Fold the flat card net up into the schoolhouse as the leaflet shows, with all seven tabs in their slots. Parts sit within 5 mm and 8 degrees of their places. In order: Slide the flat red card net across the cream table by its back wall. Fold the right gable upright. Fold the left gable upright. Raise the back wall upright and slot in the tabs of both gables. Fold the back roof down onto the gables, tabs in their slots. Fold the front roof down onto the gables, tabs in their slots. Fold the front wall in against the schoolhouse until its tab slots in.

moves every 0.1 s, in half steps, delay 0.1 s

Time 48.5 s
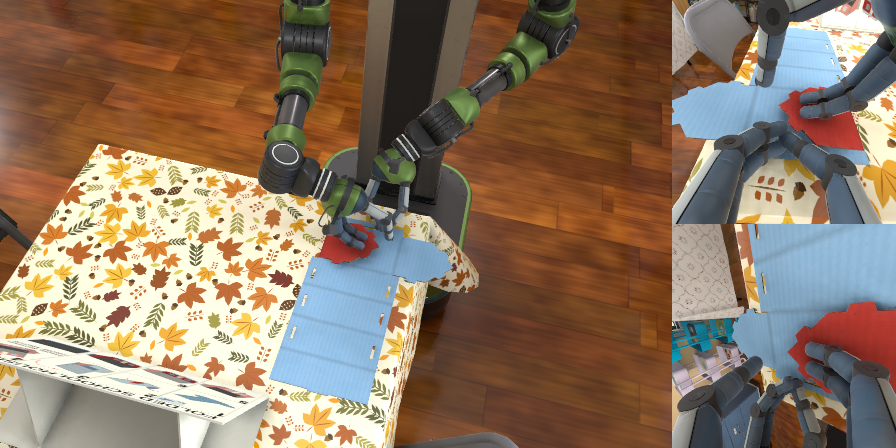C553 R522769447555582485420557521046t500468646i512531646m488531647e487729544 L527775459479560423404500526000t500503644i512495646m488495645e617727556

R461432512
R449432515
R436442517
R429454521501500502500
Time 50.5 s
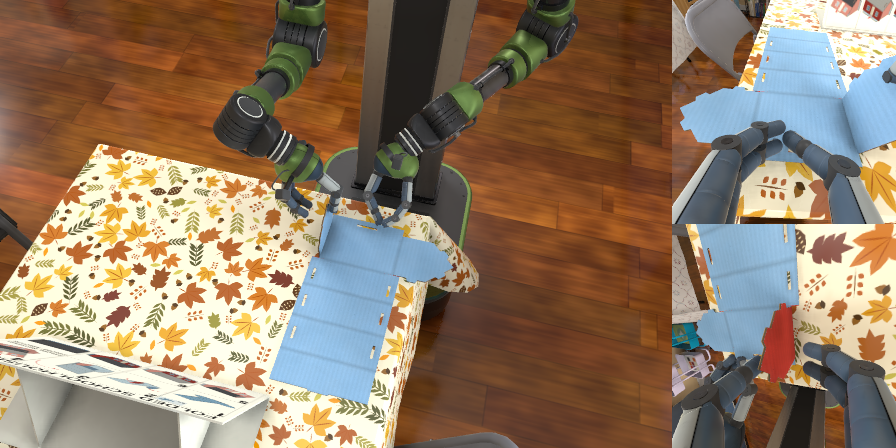C553 R496756455533594491409534525039t500472646i512528647m488527647e484729546 L529769458479564426404500527004t500511645i512490647m488489647e617727557

R533430514492502511500t500505500i500494500m500494500 L564468463537508505500t500518500i500483500m500483500
R539454517485504522500t500505500i500495500m500494500 L562478464538512511500
R545480519480506529500t500505500i500495500m500494500 L559484465537514514500t500503500
R550496520475506534500t500505500i500495500m500494500 L558488468538514516500
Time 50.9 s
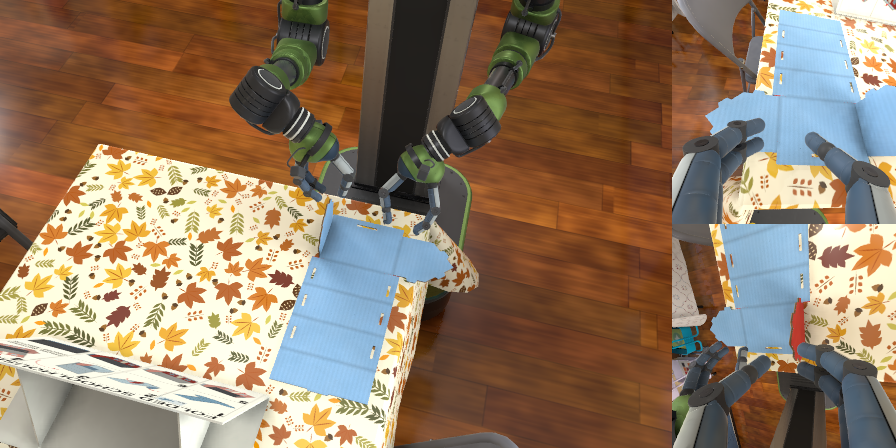C553 R501746457525596485407528524027t500478646i512522647m488520647e486730547 L539765452474577442405490530045t500532646i512471647m488470647e608728558

R550502520472506536500t500505500i500495500m500494500 L557490466538514516500
R547504520472506536500t500505500i500495500m500494500 L557490466540514515500
R545508519471506534500t500505500i500495500m500494500 L557492466540514515500
R539512517467506532500t500505500i500495500m500494500 L557492466540514515500
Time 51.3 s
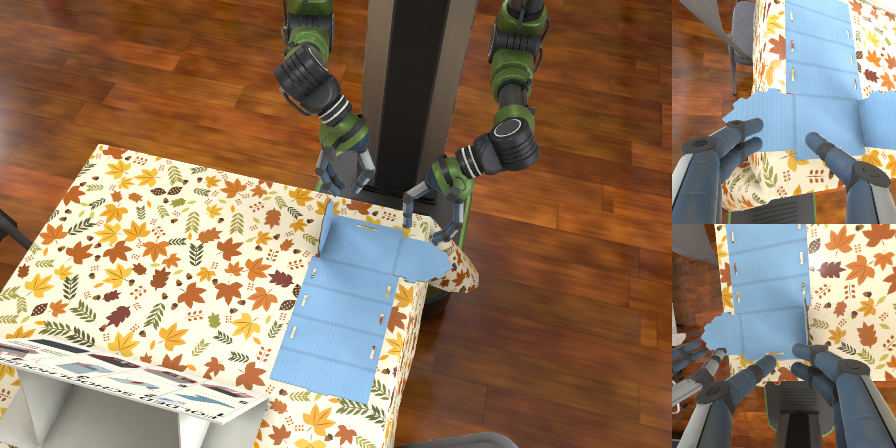C553 R509746460504595470404512525014t500484646i512517647m488513647e489731558 L548764447462585463409474534046t500532646i512470647m488469647e599730549

R534520516465504528500t500505500i500494500m500494500 L557494466540514515500
R524528514461502524500t500505500i500494500m500494500 L557496466540512515500
R516534512459502520500t500505500i500494500m500495500 L552504467540512515500
R508540511457502517500t500505500i500494500 L546516468542510514500
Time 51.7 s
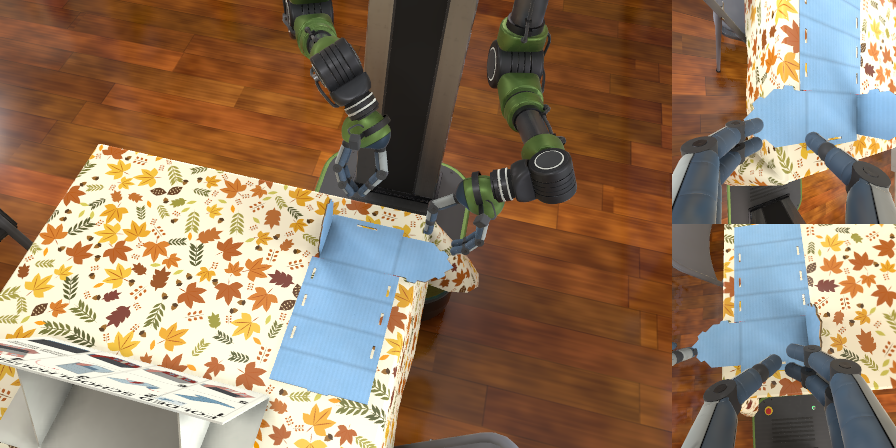C553 R514750461488587452403501526002t500490646i512510647m488507647e488731570 L557763442452587486415458533046t500532646i512470647m488469647e596731532

R503544510455500513500t500501499i500499499m500498499 L535532469541508512500
R500546509454500512500t500507497i500494497m500494497 L527552469542506511500
R499552507458498511500t500515492i500488494m500487494 L517552477536504508500
R499560507468500508500t500523487i500482491m500482490 L508536486
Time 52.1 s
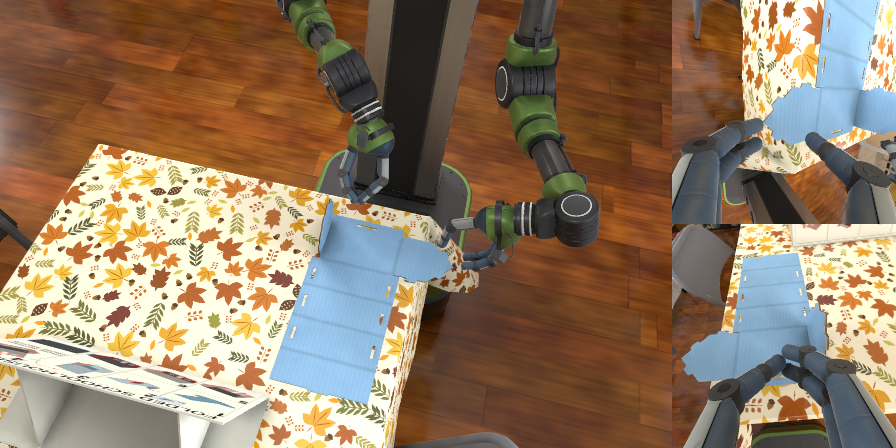C553 R515757462481571432404500526000t500494644i512505645m488503646e483729585 L563769437445583509420445525046t500532646i512470647m488469647e598729515

R498566505478500505500t500516491i500488494m500487493 L503514496
R498568505t500508496i500494497m500492496
R500554504t500501500i500499500m500498499
R499534503t500497501i500503501m500501500
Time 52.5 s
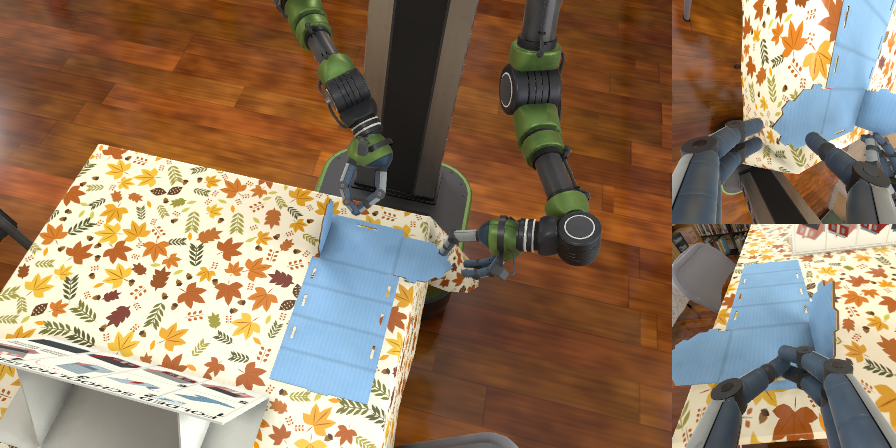C553 R514768462479562424404500526000t500497643i512503645m488502645e480727590 L563772436445582515421442522046t500532646i512470647m488469647e599727509

Ri500502501
hold
hold
hold
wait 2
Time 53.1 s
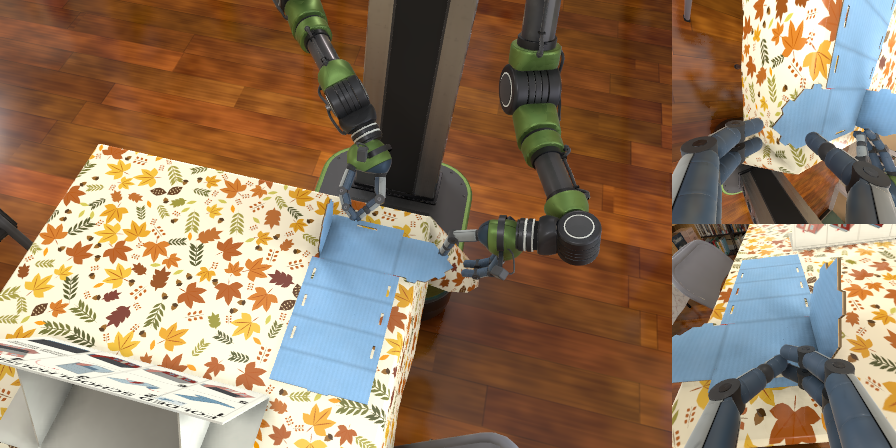C553 R514771462479561424404500526000t500495644i512505646m488503646e480727590 L563772436445582515421443522046t500532646i512470647m488469647e599727509

L498500501
Ri500499500
L498498501
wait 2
R499512503 L497512504
R497524504 L494524506
R497532504 L488534507
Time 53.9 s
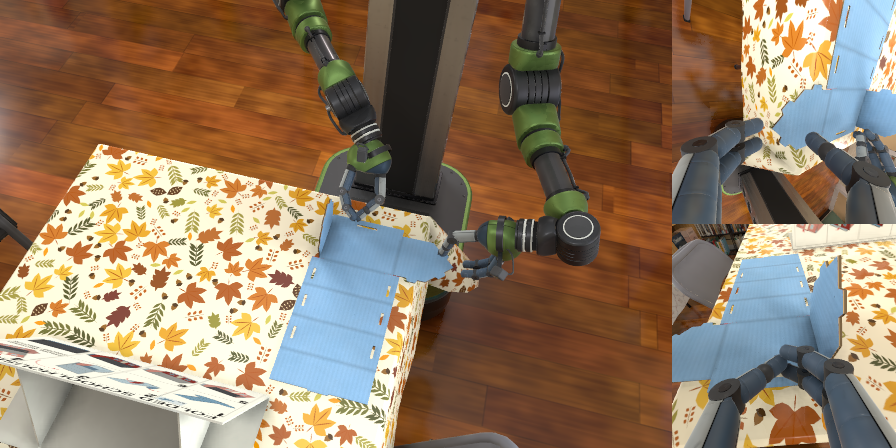C553 R514772462479562424404500526000t500495644i512504646m488503646e480727590 L563773436445582515421443522046t500532646i512470647m488469647e599727509

R499528503 L483534507
R499520503 L474522510
L466510512
Rm500500501 L459502513
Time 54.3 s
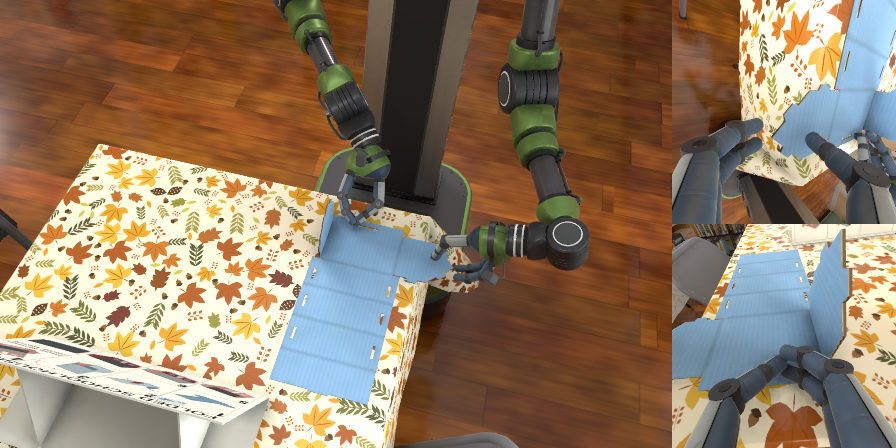C553 R514775462479561423404500526000t500495644i512504646m488503645e480727590 L560778437445582515421443522046t500532646i512470647m488469647e598727509

L458500511
L471498509
L482494505
L490466503
